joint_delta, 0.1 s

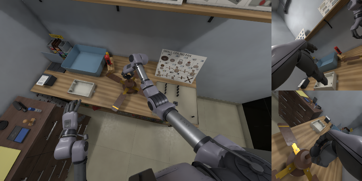R joints 48 -8 53 28 -85 -66, 647 -91 236, 0 0 -100, 29 96 0, 37, tips 13 22 124, 23 74 126, 5 75 126, -12 65 122, -32 66 110. L joints -25 17 131 12 -23 4, 448 280 328, 70 -12 -71, -70 12 -71, 96, tips 15 12 123, 26 -105 124, 5 -106 125, -16 -106 122, -40 -102 103. Torso joints 625. Base. Head -18 66. Camera 216 -18 914, 39 -13 -91, -31 -95 0

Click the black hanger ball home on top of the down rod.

R498499501496501500485t506539484i498475493m500485496r500500500l500500500 L500499499501501499500t500500500i500500500m500500500 B500500500 E501500
